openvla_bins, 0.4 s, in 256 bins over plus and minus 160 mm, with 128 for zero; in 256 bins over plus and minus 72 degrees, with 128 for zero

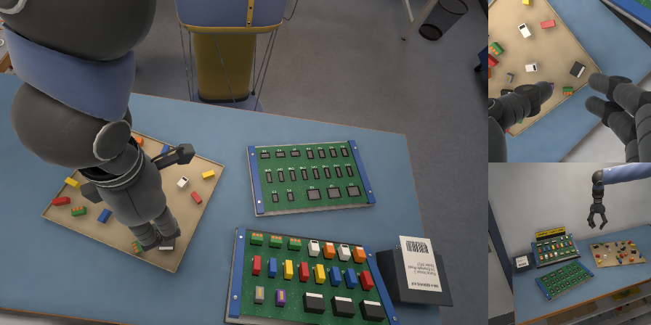R -153 80 432, -9 43 90, 44 83 -35, 39, tips 0 -31 176, 15 30 178, -15 30 178. Camera 657, 9 -43 -90

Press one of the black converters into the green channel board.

118 159 171 127 136 145 65 128 128 128 128 128 128 128 128 128
